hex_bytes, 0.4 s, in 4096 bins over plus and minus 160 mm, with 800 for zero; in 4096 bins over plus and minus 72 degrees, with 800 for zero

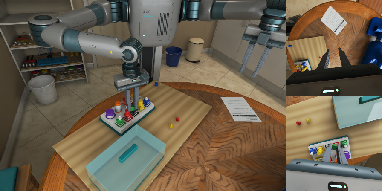R -34 498 560, 1 100 0, -89 1 -45, 20. L 429 327 595, 0 100 0, 76 0 -65, 36. Camera 1382, 2 61 79, 100 -3 0

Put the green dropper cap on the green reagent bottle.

7AC9558C77F77FB6D1EC17FB7FA7FD800800800B7E
